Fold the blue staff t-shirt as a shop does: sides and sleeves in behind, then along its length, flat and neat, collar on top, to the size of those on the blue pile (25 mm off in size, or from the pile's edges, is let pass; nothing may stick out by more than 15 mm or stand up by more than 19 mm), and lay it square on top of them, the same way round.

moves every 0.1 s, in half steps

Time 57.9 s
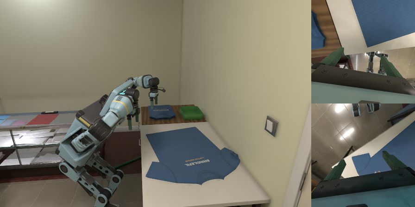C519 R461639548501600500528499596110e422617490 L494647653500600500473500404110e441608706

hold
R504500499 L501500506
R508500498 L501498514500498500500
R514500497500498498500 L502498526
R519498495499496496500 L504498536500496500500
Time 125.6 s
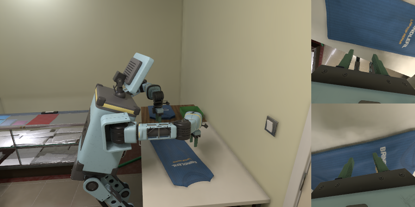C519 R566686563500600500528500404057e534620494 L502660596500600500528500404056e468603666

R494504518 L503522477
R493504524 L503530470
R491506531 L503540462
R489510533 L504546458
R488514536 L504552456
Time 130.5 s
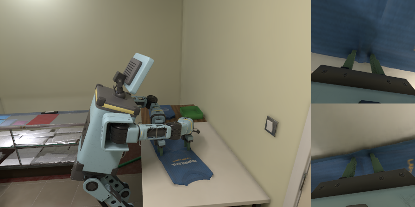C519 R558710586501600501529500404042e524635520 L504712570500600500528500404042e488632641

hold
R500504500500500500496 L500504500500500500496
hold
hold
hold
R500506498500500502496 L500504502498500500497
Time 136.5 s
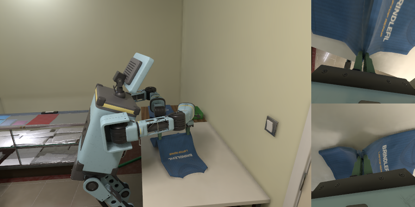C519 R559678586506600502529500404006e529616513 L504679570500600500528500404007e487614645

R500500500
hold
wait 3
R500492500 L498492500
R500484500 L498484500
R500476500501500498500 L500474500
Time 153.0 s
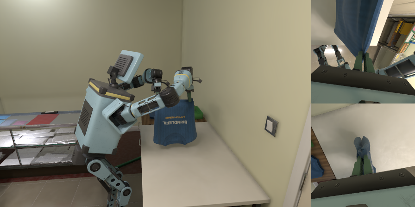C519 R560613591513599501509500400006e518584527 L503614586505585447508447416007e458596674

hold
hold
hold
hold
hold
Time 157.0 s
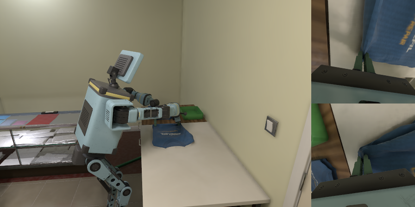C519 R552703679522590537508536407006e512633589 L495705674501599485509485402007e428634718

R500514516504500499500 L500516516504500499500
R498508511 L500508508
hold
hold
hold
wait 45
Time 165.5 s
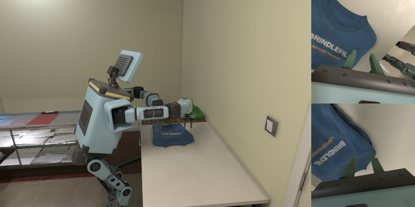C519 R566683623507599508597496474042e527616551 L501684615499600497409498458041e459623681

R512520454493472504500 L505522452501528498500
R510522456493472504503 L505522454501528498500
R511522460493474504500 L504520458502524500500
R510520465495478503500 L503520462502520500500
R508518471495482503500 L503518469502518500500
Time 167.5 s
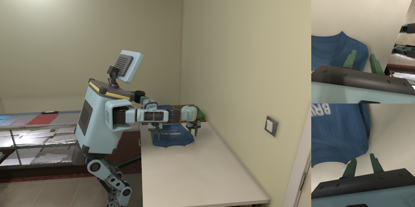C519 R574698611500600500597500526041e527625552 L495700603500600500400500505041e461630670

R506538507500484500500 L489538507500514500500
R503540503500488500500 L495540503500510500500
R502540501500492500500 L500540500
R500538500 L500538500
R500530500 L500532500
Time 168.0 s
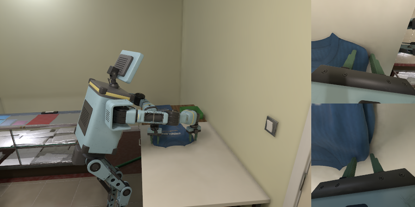C519 R574709612499600500594500534041e525631557 L494710604500600500401500511041e460635670

R500522500 L500522500
R500512500 L500512500500500500497
hold
hold
hold
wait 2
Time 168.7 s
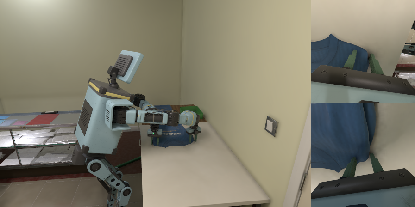C519 R575710612500600500594500533041e525633558 L494712603500600500401500511038e460637670

R500504500500500500493 L500502500500500502496
hold
hold
hold
R500504500500500500497 L498502500500500500497
hold
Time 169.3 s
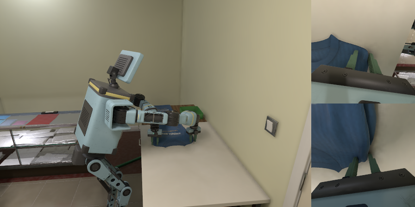C519 R574710612499600500594501534031e525633558 L494712603500600500401500511031e460637670

L500502500
hold
R502504500500500498497 L500502500500500502496
R502504500500500498497
hold
hold
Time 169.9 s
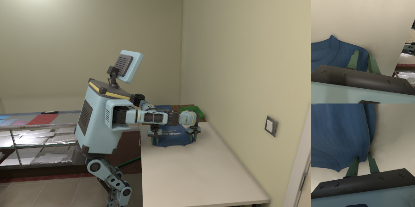C519 R574710612500600500594500534028e525633558 L494712603500600500401500511028e460637669

R500504498500502500495 L498502500500500500496
hold
R502504500500500500500 L500502500
hold
hold
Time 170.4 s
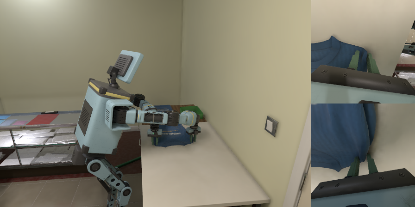C519 R574710612499600500594500533023e525633558 L494712603500600500401500511024e460637669

R500504498500500500497 L500502500500500502496
hold
hold
R502504500500500498496 L498502500500500500497
hold
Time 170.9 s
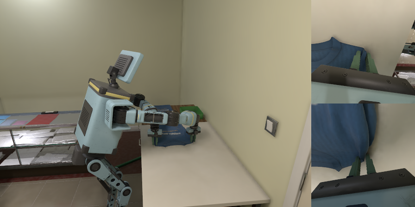C519 R574710612500600500594500534017e525633558 L494712603500600500401500511017e460637669

hold
R501506498500500500492 L500502500499500502491
R501506498500500500492 L500502500499500502491
R501506498500502500495 L498504500500500500495
hold
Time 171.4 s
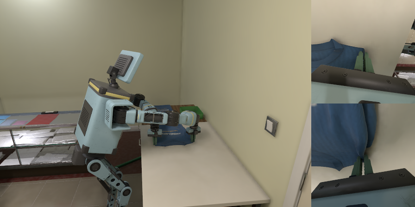C519 R574711612499600501594500533005e525633558 L494712603500600500401500511004e460637670

hold
hold
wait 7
R502496500500500498500 L498494500
R502484500501502496500 L498482500500498502500
R502466501503504495500 L497466503500496502500e504476507
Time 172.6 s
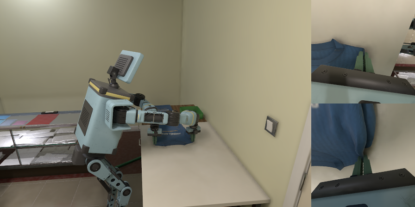C519 R574708612501600501595499532005e525632557 L494710604500600500401500510004e460636670

R503452503503506495500 L495454505500494502500e503468512
R502440508504508493500 L494444508498494500500e501466520
R501432514508508490500e508452471 L493438512496494501500
R500432518507510488500 L492434520496494501500
R499430523507510488500 L494434526496494501500
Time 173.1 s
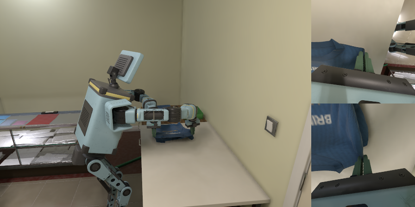C519 R574692616509599506596490525005e527622551 L493693607501600498400501505004e460627676

R499432529507510488500 L493436532496494501500
R498434535510508489500 L492438537496494501500
R498442535508508490500 L493444539
R499452531506508490500 L494454534499496502500
R500466525504506493500 L494468526499496502500
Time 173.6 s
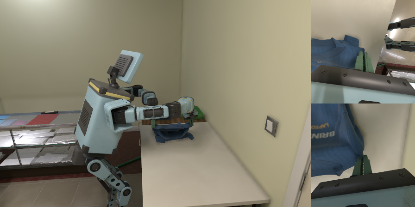C519 R573678624517598512597481517004e527614551 L491679617501600495400501500004e456620687

R500476518503504495500 L496478519e490482521
R500486510 L496490511
R503492503501502498500
hold
hold
L500502498
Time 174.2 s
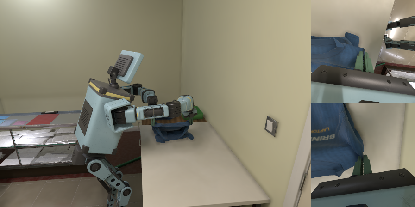C519 R572675626518597512597480516004e527613552 L491676619500600495400500500004e455618690

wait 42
R503492503501500496500 L499494504498498500500
R500484510503502495500 L498486511
R500476518503504495500 L496478517496498501500
R499470523504504493500 L495472524496498501500
R499462529504504493500 L496464528494498501500
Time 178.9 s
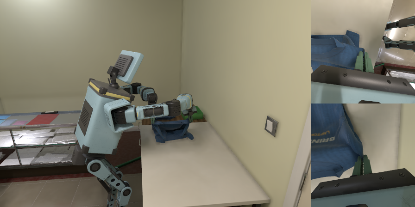C519 R572672629521597514596477514004e527611553 L491673622501600493400501499004e453616694

R497454531506504490500 L496458534494498501500
R498444535508506490500 L495448538494496501500
R497438540509506488500 L495442540492496500500
R496432542509506488500 L496436542490496500500e468472538
R496430542509506488500 L494432543490496502500
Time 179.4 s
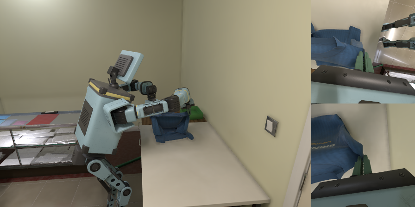C519 R570659638529594519595469509004e525605557 L490659631502599486400501496004e445611704

R497426540509508488500 L493428539490496502500
R496428536509508488500 L494430534490496500500
R497424531509506486500 L495428532492496500500
R498424525509506486500 L494426528490496502500
R497424521511508487500e487458507 L495426522490496500500
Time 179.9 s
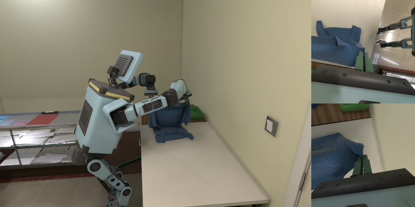C519 R568638648541588525591458500004e522596562 L488638641502597477400500492004e438604711

R498422519511508487500 L496426517489496498500
R499420515509506488500 L495424515489498498500
R499422513509506488500 L497426513487498497500e483474508
R500418510509506486500 L498424511486498495500e485472506
R500416510509506486500 L498422509486498495500e486472503
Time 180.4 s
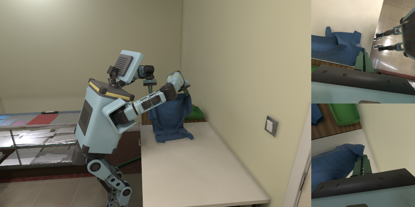C519 R567620652550581530586450492004e519587563 L488620645506594467401502490004e433598713

R500416508511506485500 L496420509487498497500
R500412508511506485500 L498418509487498497500
R501416506509506488500 L497420507487498497500
R501414506509506488500 L497420505486498495500
R501414506509504486500 L499420504488498495500e492468492
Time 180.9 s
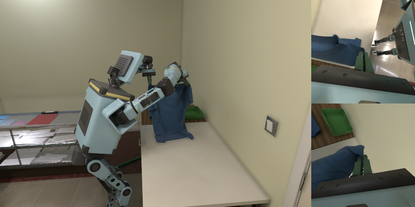C519 R567596655561572534579441483004e514579565 L487596648511589455401506487004e431591712

R501414504511506485500 L499422502488498495500e493466489
R501414504511506485500 L499420502486498495500e497466486
R502420501509508488500 L499422504487496497500e495472487
R500416502509508488500 L499420504487496497500e494470485
R500416502511508487500 L497422503486496495500
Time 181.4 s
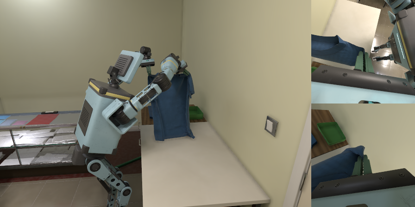C519 R566577656569563536572435475004e508571568 L487577649516583447402509484004e430582709

R500416502511506487500 L498422500488498495500
R502424501510506489500 L498428500489498496500
R502432500508506490500 L500436500489498496500
R502440500508506490500 L500446500491496498500
R502448501508506490500 L500452500493498497500
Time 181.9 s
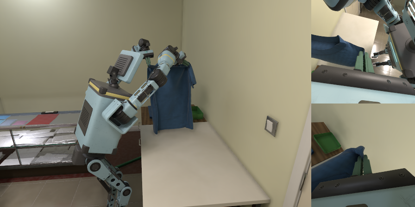C519 R565556656576552538564431466004e502565572 L486557649521576439403512481004e430575704

R502456500506506492500 L500460500493498497500
R501466498505504495500 L500470500
R503474497503502495500 L500478500496498499500e494484491
R504486499 L500488498
R504494499501502498500 L500496500
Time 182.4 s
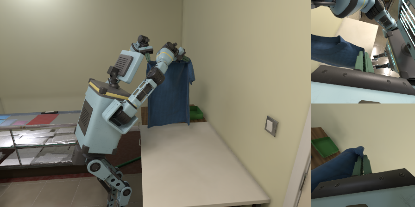C519 R565548657579548538561430463004e498564575 L486550649523573436403513479004e429571701

hold
hold
hold
hold
hold
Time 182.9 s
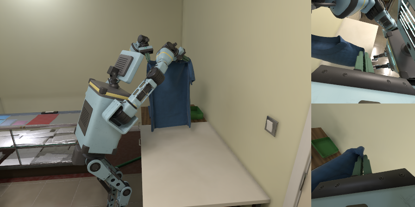C519 R565548657579548538561430462004e498563576 L486550649524573436403513479004e429571701

hold
hold
hold
hold
hold
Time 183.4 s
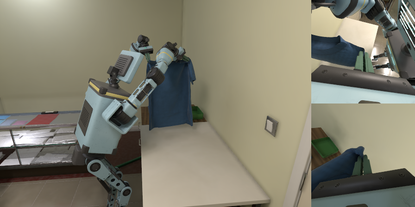C519 R565548657579548538561430462004e498563576 L486550649524573436403513479004e429571701

hold
hold
hold
hold
hold
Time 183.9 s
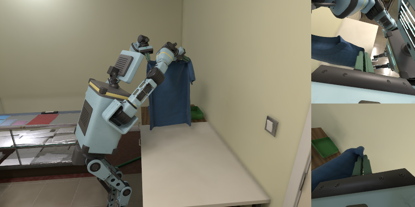C519 R565548657579548538561430462004e498563576 L486550649524573436403513479004e429571701

hold
hold
hold
hold
hold
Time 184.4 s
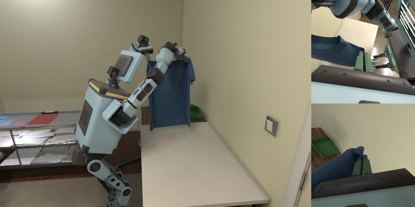C519 R565548657579548538561430462004e498563576 L486550649524573436403513479004e429571701

hold
hold
hold
hold
hold
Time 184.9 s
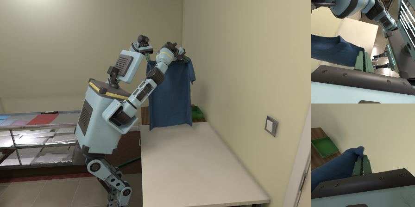C519 R565548657579548538561430462004e498563576 L486550649524573436403513479004e429571701

hold
hold
hold
hold
hold
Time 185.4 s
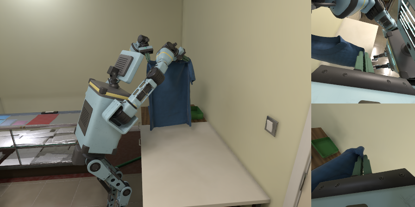C519 R565548657579548538561430462004e498563576 L486550649524573436403513479004e429571701

hold
hold
hold
hold
hold
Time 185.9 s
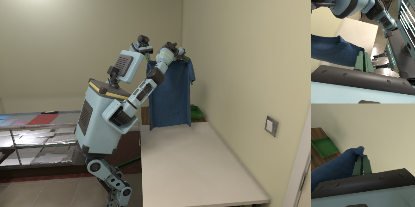C519 R565548657579548538561430462004e498563576 L486550649524573436403513479004e429571701

hold
hold
hold
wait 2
L501500498
R504502489500502500500 L500504492
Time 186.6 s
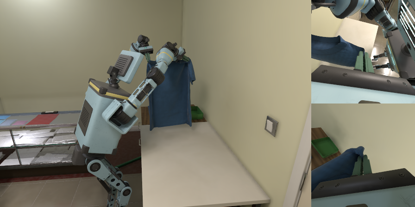C519 R565548657579548538561430463004e498563576 L486550649524573436403513479004e429571701

R502506481499500502500 L498508482498500500500
R499510471497500503500 L498512474
R498514466495498503500 L498518466498500500500
R498522457495498505500 L501524459496500501500
R498528449494498508500 L499528451494500501500
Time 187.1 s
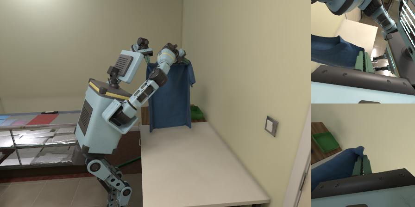C519 R564552650576552538564431466004e503563566 L486554642524572435403513479004e430574702

R499534443492498510500 L499534445494500501500
R500538438492496510500e523506433 L500542440
R502544438492496510500e523510431 L502548438496500501500
R502548438494496510500e523516431 L502550438496500501500
R505554441494496510500 L505554441e511522504
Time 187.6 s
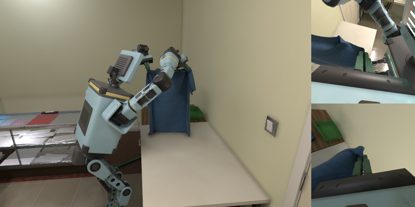C519 R563562634570561537571435474004e509566549 L486565627523570432403512479004e433580704

R507556441494498510500 L505556443498500500500
R507558443494498508500 L505558443498500500500
R507562443494496508500 L507562443496500501500
R509562442494496510500 L508562445
R511562444494498510500 L508562445
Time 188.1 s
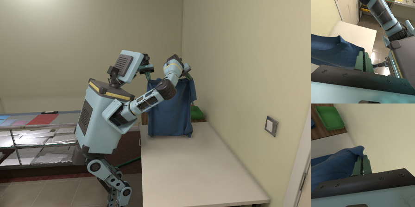C519 R565580618563569536577440480004e514574533 L487582611523568431403512479004e438586703

R511562444496498509500 L508562445498500500500e518518490
R510562444496496509500 L510562444
R510560444496496509500 L510560444
R511558444496498507500 L509560442
R513560443497498507500 L510562444500500502500
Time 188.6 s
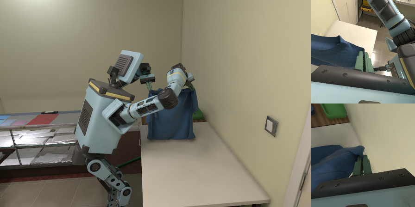C519 R568594605557575535582445485004e516583519 L489596598523568430403511479004e444591699

R512560446498496509500e494532448 L510562446
R514560445498496509500 L510560444500502502500
R514558445498498509500 L510560444502502501500e523510468
R513560443498498509500 L511562444
R514560445498498509500 L512560446500500502500
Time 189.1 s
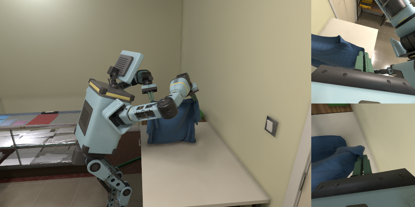C519 R571612590549580535587452489004e514593506 L492614582521569431403510480004e451595690

R513554452497498507500 L511556450500500502500
R513550458497498507500 L510550456
R512542462499498506500 L510542463500500502500
R511534469499498504500 L507534470
R509524475499498502500 L505526476
